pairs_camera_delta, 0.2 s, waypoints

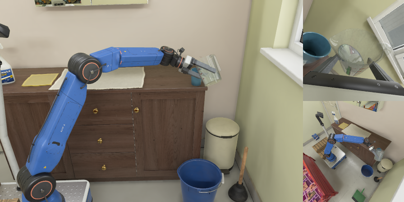R 329 -149 1492, 92 38 7, 18 -27 -95, 115. Camera 1492, -3 -88 -47

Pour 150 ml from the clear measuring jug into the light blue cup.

position x=+0 y=-6 z=-4 rotation rx=-4.3 ry=+1.4 rz=-2.4 grip=-6
